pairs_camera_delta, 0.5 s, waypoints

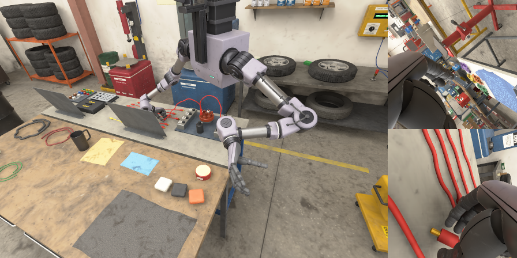R -260 -85 1762, 59 75 31, 25 -54 80, 31, tips 15 24 124, 23 70 125, 5 70 125, -11 40 66, -27 38 59. L 210 170 691, 76 49 -43, 64 -70 32, 96, tips 15 12 123, 26 -105 124, 5 -106 125, -16 -106 122, -40 -102 103. Base. Camera 1019, -8 -79 -61

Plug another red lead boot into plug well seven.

R: position x=-1 y=-1 z=+0 rotation rx=-0.1 ry=-0.4 rz=+0.2 grip=-17 thumb thumb_x=+0 thumb_y=+8 thumb_z=+0 index index_x=-1 index_y=-10 index_z=+0 middle middle_x=+0 middle_y=-10 middle_z=+0 ring ring_x=+0 ring_y=+1 ring_z=-1 little little_x=+0 little_y=+0 little_z=-1 | L: position x=+0 y=+0 z=+0 | base forward=+0 left=+0 turn_left=+0.0
